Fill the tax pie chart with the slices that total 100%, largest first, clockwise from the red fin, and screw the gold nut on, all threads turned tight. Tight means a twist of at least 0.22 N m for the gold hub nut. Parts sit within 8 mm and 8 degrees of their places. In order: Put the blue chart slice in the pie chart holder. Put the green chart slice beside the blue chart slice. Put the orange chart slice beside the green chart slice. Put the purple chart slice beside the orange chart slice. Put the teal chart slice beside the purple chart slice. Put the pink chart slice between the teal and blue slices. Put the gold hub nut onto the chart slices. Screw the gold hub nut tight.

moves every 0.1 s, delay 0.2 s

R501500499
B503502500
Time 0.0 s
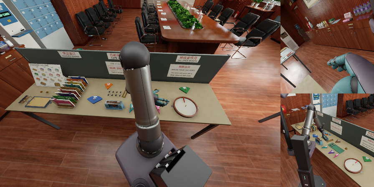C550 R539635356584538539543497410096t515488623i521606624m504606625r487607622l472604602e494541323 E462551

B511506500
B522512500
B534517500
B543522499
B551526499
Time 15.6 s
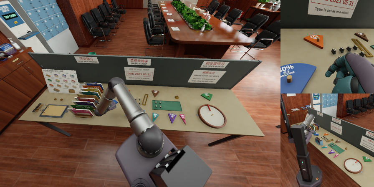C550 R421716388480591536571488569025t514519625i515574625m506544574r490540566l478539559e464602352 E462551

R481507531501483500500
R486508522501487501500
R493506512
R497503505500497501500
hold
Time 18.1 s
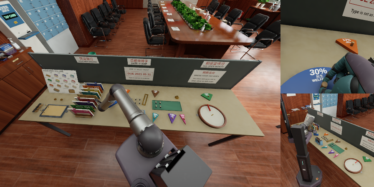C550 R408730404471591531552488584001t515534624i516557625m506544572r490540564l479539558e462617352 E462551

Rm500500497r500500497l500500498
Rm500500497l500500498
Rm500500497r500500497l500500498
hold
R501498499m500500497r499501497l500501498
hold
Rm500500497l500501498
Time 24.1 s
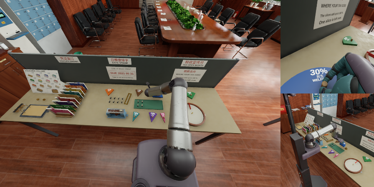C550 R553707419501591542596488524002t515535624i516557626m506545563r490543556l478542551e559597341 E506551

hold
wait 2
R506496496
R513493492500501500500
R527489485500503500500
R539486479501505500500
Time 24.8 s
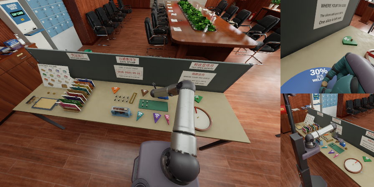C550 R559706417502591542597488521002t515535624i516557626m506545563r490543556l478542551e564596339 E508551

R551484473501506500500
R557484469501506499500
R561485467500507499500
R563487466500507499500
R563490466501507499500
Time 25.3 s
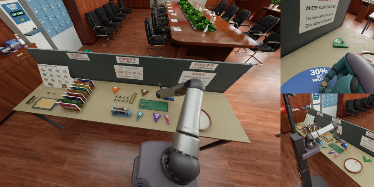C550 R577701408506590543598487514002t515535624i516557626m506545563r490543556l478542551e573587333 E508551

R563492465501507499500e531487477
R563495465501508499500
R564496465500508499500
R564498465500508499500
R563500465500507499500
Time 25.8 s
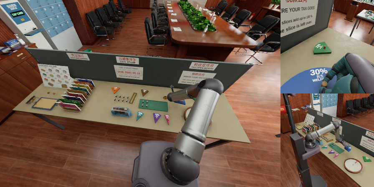C550 R603698395511590542599486504002t515535624i516557626m506545563r490543556l478542551e585581324 E508551

R563502465501507499500
R562504466501507499500
R563507466501507499500e527507480
R562509466501507499500e527510480
R562511465501507499500e527513480
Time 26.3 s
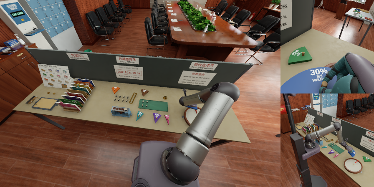C550 R629699381516589542599485494002t515535624i516557626m506545563r490543556l478542551e595581316 E508551

R561513466500507499500e524515482
R557514468500507499500
R552515471500507499500
R540513478
R528510484501503499500
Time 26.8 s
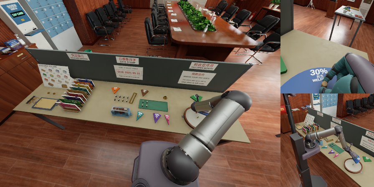C550 R654704368521589540597484484002t515535624i516558626m506545563r490543556l478542551e605587308 E508551

R515505491
R506502495
R501500498500501500500
hold
R499498499
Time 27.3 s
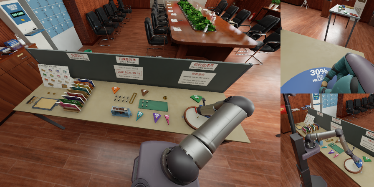C550 R664708363523589540597483480002t515535624i516558626m506545563r490543556l478542551e608591306 E508551

R499498499
R499501499
R498507499501499500500
R497515500502498499500
R496522500503497499500
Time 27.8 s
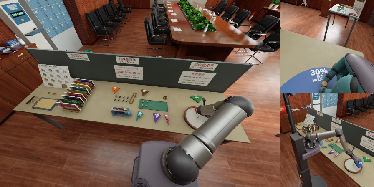C550 R664708363523589540597484480002t515535624i516558626m506545563r490543556l478542551e608591307 E508551

R496526500503498499500
R496523499503498498500
R496519499
R496515498502499498500
R497512498
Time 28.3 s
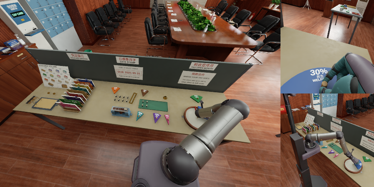C550 R663717363523587543597483482002t515535624i516558626m506545563r490543556l478542551e610600307 E508551

R497511498500500500500
R498511499499499502500t501510497i502486495
R498510500498498503500
R498509501498496504500
R498507502498494504500t499507497
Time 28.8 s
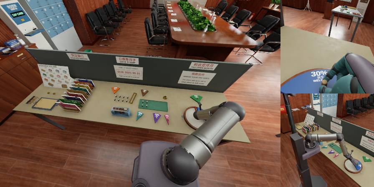C550 R663722363523587544597483483000t516538623i515561626m506545563r490543556l478542551e610605308 E508551

R500504502
R500504501499496502500t500509497i503484494
R499503501
hold
Rt500512496i502487495
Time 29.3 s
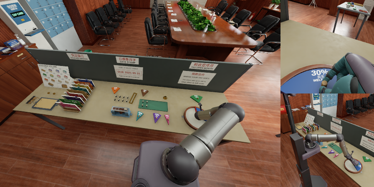C550 R663725364517589543598486489001t516535624i516558625m506545562r490543556l478542551e611606307 E508551

hold
hold
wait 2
R497498500
hold
hold
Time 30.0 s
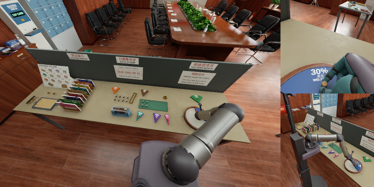C550 R663726364517589543599487490002t515535624i516557625m506545562r490543556l478542551e611606307 E508551

hold
Rt501509497i502489496
Rt501503499i501496499
R498498500t500499500i500501500
Rt500497500i500503500
Rt500495500i499504499
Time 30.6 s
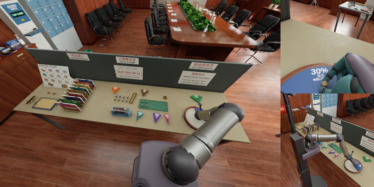C550 R662726364517589543599487490003t515535624i516559626m506545562r490543556l478542551e611606307 E508551

R499498499t500486500i499514499m500500502r500499502l500500502
Ri499516499m500499507r500498506l500499503
Ri500510500m500499505r500498504
Ri500502500m500500506r500497504l501498505
Rm500500506r500498504l501499503
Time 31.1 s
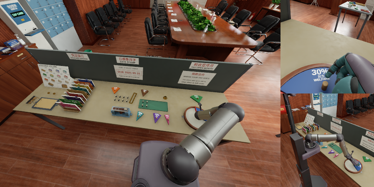C550 R662725365517589543599487490024t515521624i515576625m506544568r490541560l478541554e611605307 E508551

R499499499l500500503
R499498499l500500502
R499493499r500501502
R499486499
R499475499l501500501e499479496
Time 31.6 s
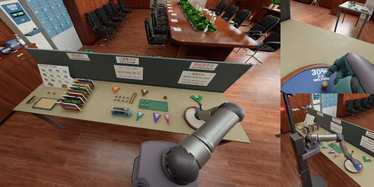C550 R662725364517589543599487490025t515520624i515575625m506544574r490539564l478540558e611605307 E508551

R499467499e498471494
R499467499e497471494
R499473499e497477496
R499483499
hold
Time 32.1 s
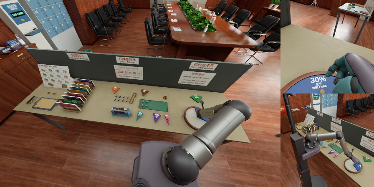C550 R662714364517589543599487490025t515520624i515575625m506544574r490540566l479540559e610595305 E508551

hold
hold
hold
B504499500
B513496500
B527490500
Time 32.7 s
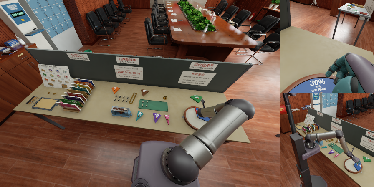C550 R662712364517589543599487490025t515520624i515575625m506544574r490540566l479540559e610594305 E508551

B541485500
B551481500
B556480499
B557480499
B553481500
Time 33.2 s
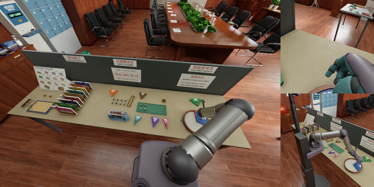C550 R662712365517589543599487490025t515520624i515575625m506544574r490540566l479540559e612594308 E508551

B546483500
B535487500
B521493500
hold
hold
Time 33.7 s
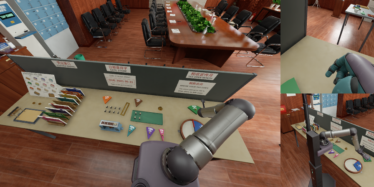C551 R662713364516589543599487490025t515520624i515575625m506544574r490540566l479540559e610593304 E508551

hold
hold
hold
hold
hold
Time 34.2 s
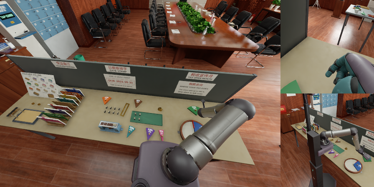C550 R662712365517589543599487490025t515520624i515575625m506544574r490540566l479540559e610594305 E508551

hold
R499499500500498500500
R498499501500495500500
R497499503500489500500
R497499505500484500500
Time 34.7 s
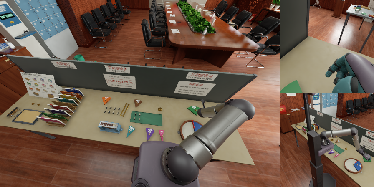C550 R662712365516589544599487492025t515520624i515575625m506544574r490540566l479540559e610594305 E508551

R497499507500480500500
R496501508500477500500
R495502509500476500500
R495504509500475500500
R495505509501475500500
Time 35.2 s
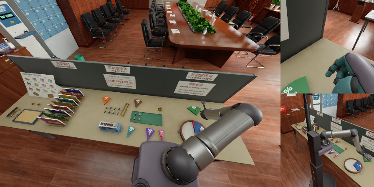C550 R661713368504589546597487518025t515520624i515575625m506544574r490540566l479540559e615595297 E508551

R495506509501475500500
R495508509501475500500
R495508509500475500500
R496509509500477500500
R497508508500479499500
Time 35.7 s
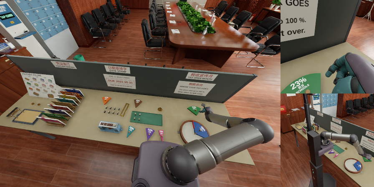C550 R658716373487589544585487551025t515520624i515575625m506544574r490540566l479540559e624606281 E508551

R498507505501483500500
R499505503501488500500
hold
hold
hold
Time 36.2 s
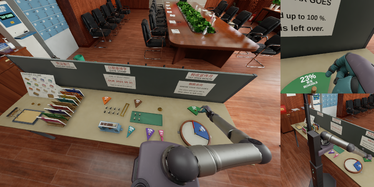C550 R657719375478589540571487569025t515520624i515575625m506544574r490540566l479540559e626625267 E508551

hold
hold
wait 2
R497506502t500504501i500496501
R496514505500499499500
R493522509t500504500i500496500
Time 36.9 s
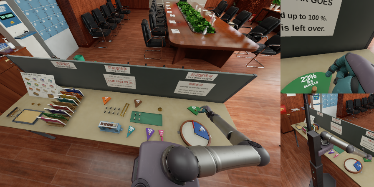C550 R657719375477589540571487569023t515521624i515574625m506544574r490540566l479540559e626626267 E508551

R493526511t500505500i500494500
R493524510t500505500i500494500
R494519507t500504500i500494500
R496510504t500505500i500493500
R498504501t500505500i500494500
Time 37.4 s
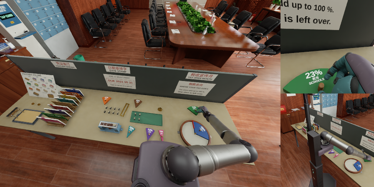C550 R654729379477589540570486570012t515528625i515566626m506544574r490540566l479540559e624636270 E508551

Ri501494500
Rt500505500i501493500
Rt500505500i501493500
Rt500502499i500497499
Rt500506498i501493497m500499499l500500499
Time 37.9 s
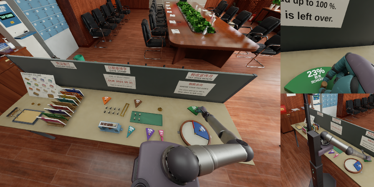C550 R654730380478589540570486570003t515533625i516558627m506544574r490540566l479540559e624637271 E508551

Rt501511496i502488495m500500497r500500497l500500497
Rt501514496i502486495
Ri502487495m500500497r500500497
Ri502486495m500500497r500500497l501500498
Rt501513496m500500497l501501498
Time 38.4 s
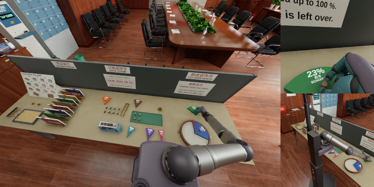C550 R654730380478589540570486570001t515534624i516557626m507544571r490540563l479540557e624637271 E508551

Rm500500497r500500497l500501498
Rm500500497r500500497l500500498
hold
Rm500500497r500501498l500501498
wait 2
R499495499m500501498r499501499l500501499
R499490499
R499482498500501500500
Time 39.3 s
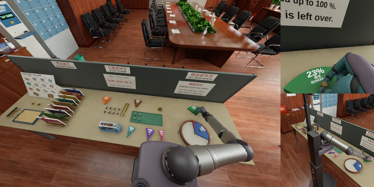C550 R654730380478589540570486570002t515534624i516557626m507544564r490541557l479541552e624637271 E508551

R498475497500503500500r500501499
R495470494500508500500
R492468489500513500500
R490470481500521500500
R490474473501529500500
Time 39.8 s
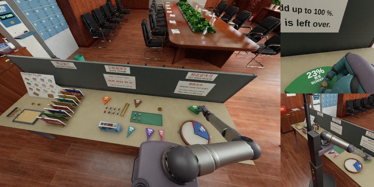C550 R653722379479589541573486567002t515534624i516557626m507545563r490542556l478542551e625619276 E508551

R489479468501535500500
R489483465500538499500
R487486464499539499500e470463543
R486488464499539499500
R484489465499539499500
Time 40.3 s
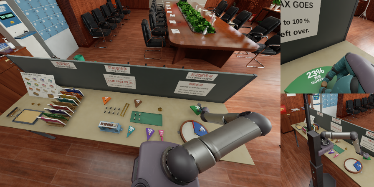C550 R650713369498588548594486530002t515534624i516557626m507545563r490542556l478542551e615593296 E508551

R483491466499539499500
R483493467499540499500
R483494468500540500500e487500518
R483495469500539500500e492502512
R482496469500539500500
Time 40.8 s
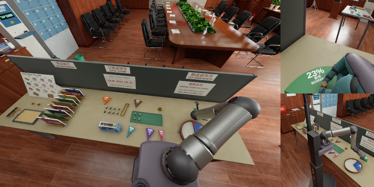C550 R645709354524588541596485476002t515534624i516557626m507545563r490542556l478542551e607587306 E508551

R482497470500539500500
R482498471500539500500
R484499471500539500500
R484501471499539500500
R484502471500539500500
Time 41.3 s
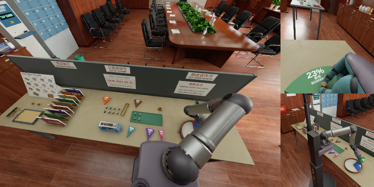C550 R640707341543587523569484429002t515534624i516557626m507545563r490542556l478542551e606589309 E508551

R485503471500539500500t503513496r500501500
R486503471500539500500e511520494
R487504471499539500500
R487505471499539500500
R488506471500538500500
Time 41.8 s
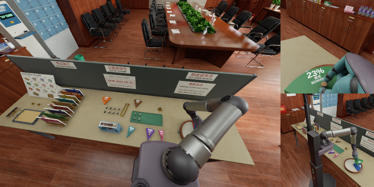C550 R635707328549587496521484404002t515534624i516557626m507545563r490543556l478542551e609596308 E508551

R489507474500535500500
R491506477500530500500
R493506483500522500500
R495504488500515500500
hold
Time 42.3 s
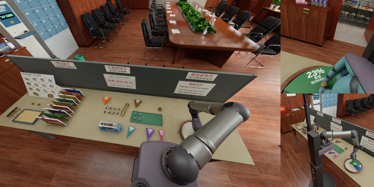C550 R630710316541587473473483405002t515534624i516557626m507545563r490543556l478542551e613603304 E508551

R498500496500504500500
hold
hold
hold
hold
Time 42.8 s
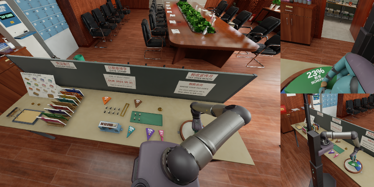C550 R629711314538587469463483409002t515534624i516557626m507545563r490543556l478542551e614604303 E508551

hold
R500500499
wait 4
R501502494498500499500
R502505488496500497500
R505509480494500494500
R507513476493500493500
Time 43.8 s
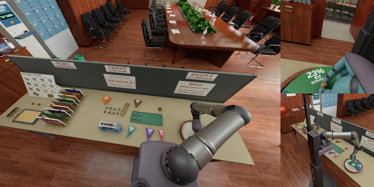C550 R630712313539586468463482409002t515534624i516556626m507545563r490543556l478542551e614605303 E508551

R506519478494500493500
R504523485
R501523492
R500519497
R500513500
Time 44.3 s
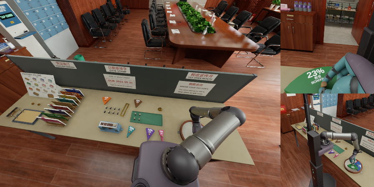C550 R632719306545580461461479410002t515534624i516557626m507545563r490543556l478542551e614612304 E508551

R500508502501500500500
R500505502503500501500
R500504500506500502500
R501505497508500503500
R501505496509500503500
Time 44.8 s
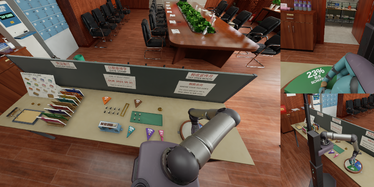C550 R633724306545581462461480410002t516534624i516557626m507545563r490543556l478542551e614615304 E508551

R501505496508500503500
R500504497506500503500
hold
R499500498
hold
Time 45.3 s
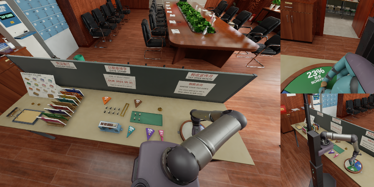C550 R633726305541586471462488408002t516534624i516557626m507545563r490543556l478542551e616613300 E508551

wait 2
Rt501507498i501493498
R500498499t501500500i500499500
Rt500498500i500502500
R499498499t500496500i500504500
R499498499t500490500i499512499m500500502r500499502l500499501
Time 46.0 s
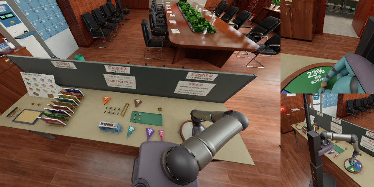C550 R633726305541587472462488408004t516532625i516558626m507545563r490543556l478542551e617612299 E508551

Rt500485499i499517499m500498506r500498504l501497503
Rt500490500i500512500m500499504r500499503l500499503
Rt500496500i500506500m500499507r500499506l501499505
Ri500501500m500500506l500499504
Rm499500506r500499505l500499504
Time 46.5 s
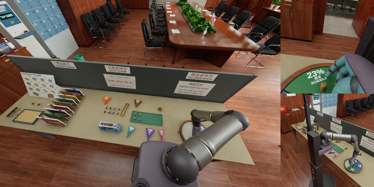C550 R633726305541587472462488408025t515519624i515574626m507544568r490541561l478540555e617612299 E508551

R499496500r500500502l500500502
R499490500m500500501r500500502
R499481499l501500501
R499470499
R499467499
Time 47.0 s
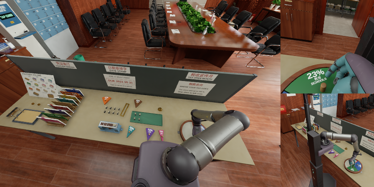C550 R633723305541587472462488408025t515519625i515574625m506544574r490540566l479539559e617610299 E508551

R499469499
R499479499
R499488499
hold
hold
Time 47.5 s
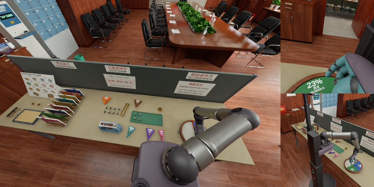C550 R633713305541587472462488408025t515519625i515574625m506544574r490540566l479539560e617601297 E508551

hold
B500501500
B500508500
B499520500
B499535500
B499548500
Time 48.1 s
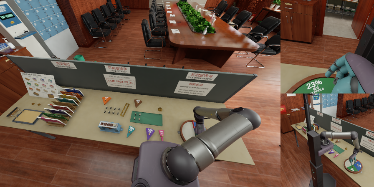C550 R632713305541587472462488408025t515519625i515574625m506544574r490540566l479539560e614601297 E508551

B499557500
B499561500
B499562500
B499559500
B499552500
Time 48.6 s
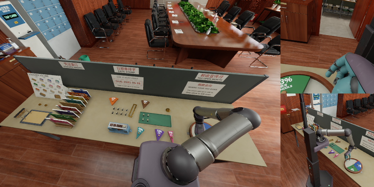C550 R633712305541587472462488408025t515519625i515574625m506544574r490540566l479539560e613601297 E508551

B500541500
B500528500
B500514500
hold
hold
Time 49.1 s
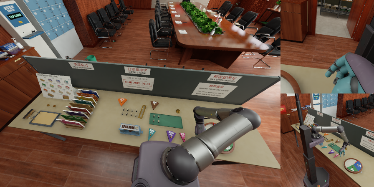C550 R634712305541587472462488408025t515519625i515574625m506544574r490540566l479539560e618601297 E508551

hold
hold
hold
R494498502500497500500 B500500500
R488497505500493500500
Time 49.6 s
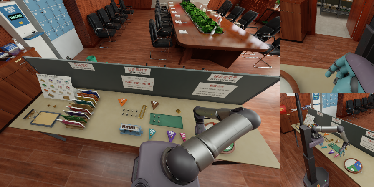C550 R633713305541587472462488408025t515519625i515574625m506544574r490540566l479539560e617601297 E508551

R477495511500487500500
R466494516500480500500
R454492522500473500500
R445491527500467500500
R439492530500463501500
